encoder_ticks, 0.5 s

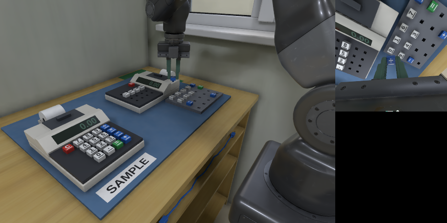R joints 11 39 84 0 57 43, 541 -165 118, 0 0 -100, -81 -58 0, 19. Torso joints 414. Base. Camera 113 409 377, 54 -68 -50, -78 -62 1
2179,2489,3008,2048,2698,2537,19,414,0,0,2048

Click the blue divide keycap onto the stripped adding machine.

2112,2570,2906,2048,2719,2965,0,414,0,0,2048
